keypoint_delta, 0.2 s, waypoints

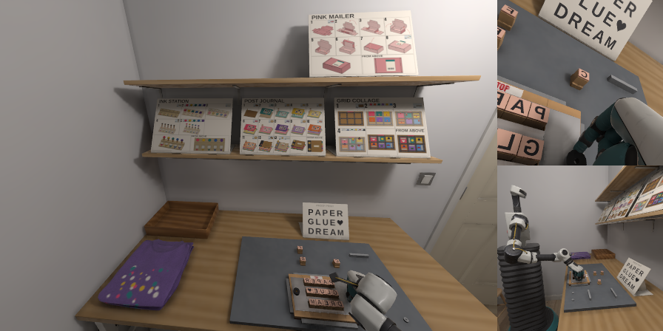R 385 696 409, 0 100 2, 39 -2 92, 9, tips 16 30 124, 15 63 125, 7 45 63, -10 43 56, -22 42 51. Base. Camera 757, 0 37 93, 100 0 0

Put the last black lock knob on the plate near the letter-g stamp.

R499500501498500513507500485t501513496i502487496m500500500r500500500l500500500 B500500500
